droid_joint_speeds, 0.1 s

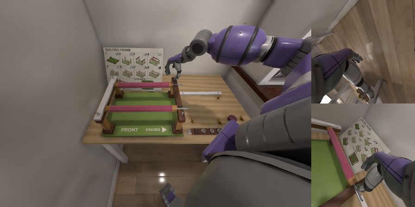R joints 129 93 -110 108 73 -50 25, 463 -447 979, 1 1 -100, 100 -6 1, 54, tips 15 12 124, 24 81 125, 7 81 125, -10 40 66. L joints 15 26 -96 32 97 -33 75, -196 246 483, -65 -65 -40, 31 -70 64, 96, tips 15 12 123, 21 -106 124, 4 -106 125, -13 -107 122. Torso joints 444. Base. Head -40 50. Camera 140 -50 1325, 49 -42 -76, -64 -76 0

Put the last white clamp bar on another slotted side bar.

[0.76, 0.37, -0.50, -0.23, 0.03, -0.27, -0.18, 0.44, 0.000, 0.000, 0.000, 0.000, 0.000, 0.000, 0.000, 0.000, 0.000, 0.000, 0.000, 0.000, 0.03, 0.07, -0.06, 0.15, -0.07, 0.03, 0.14, 0.00, 0.000, 0.000, 0.000, 0.000, 0.000, 0.000, 0.000, 0.000, 0.000, 0.000, 0.000, 0.000, -0.009, 0.000, 0.000, 0.00, 0.00, 0.00]
